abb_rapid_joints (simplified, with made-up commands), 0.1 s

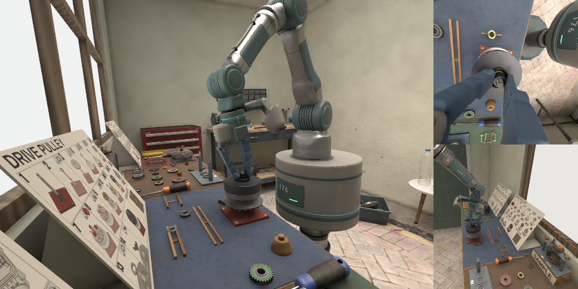R joints -14 25 111 6 55 -66, 466 136 126, -20 4 -98, -95 23 20, 22. Torso joints 181. Base. Camera 789 606 300, -44 -88 -16, -89 46 -5
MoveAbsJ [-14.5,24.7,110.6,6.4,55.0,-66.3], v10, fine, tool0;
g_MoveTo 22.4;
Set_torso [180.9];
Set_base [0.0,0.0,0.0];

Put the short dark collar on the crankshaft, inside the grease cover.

MoveAbsJ [-14.4,24.8,110.6,6.4,55.1,-66.3], v10, fine, tool0;
g_MoveTo 37.4;
Set_base [0.1,-0.1,0.0];
